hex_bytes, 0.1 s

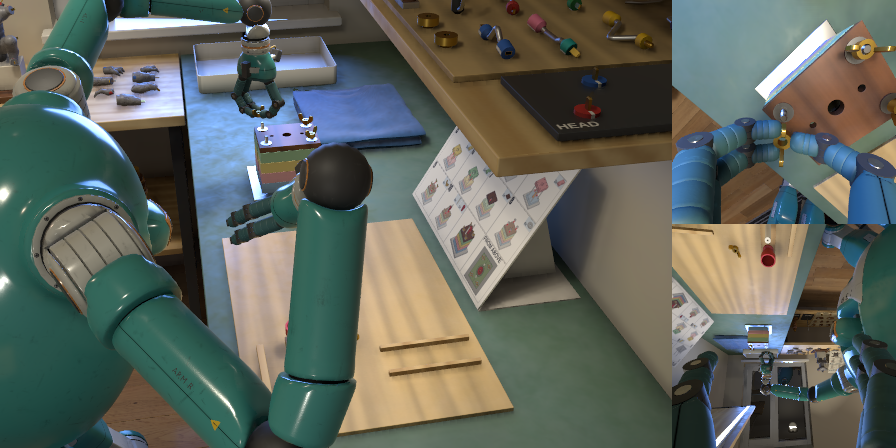R -59 545 911, -25 64 73, -95 1 -32, 126, tips 0 -75 146, 12 74 147, -12 74 147. L -168 722 1638, -1 100 0, 83 0 -56, 6, tips 0 13 130, 12 -9 130, -12 -10 130. Base. Camera 877, 0 52 86, 100 0 0

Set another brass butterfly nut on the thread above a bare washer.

80080080080080080000080080080080080080080080080081580481C800800800FFF800800800800800800800800800800800800
